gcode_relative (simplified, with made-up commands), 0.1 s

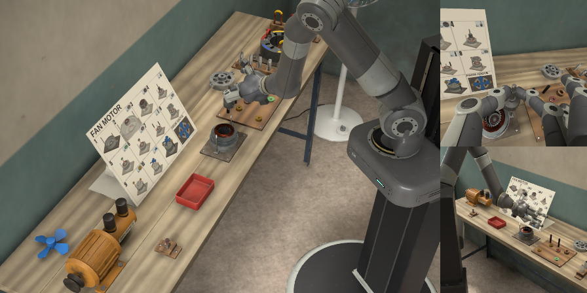R 315 -533 208, 31 -77 -55, -92 -39 3, 3, tips 0 -15 175, 30 95 176, 0 11 177, -30 104 173. Base. Camera 1038 910 1442, -31 -66 -68, -90 43 -1

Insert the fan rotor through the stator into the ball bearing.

G91 G1 X8.4 Y8.2 Z-3.9 A0.0 B0.0 C0.0 S0.0
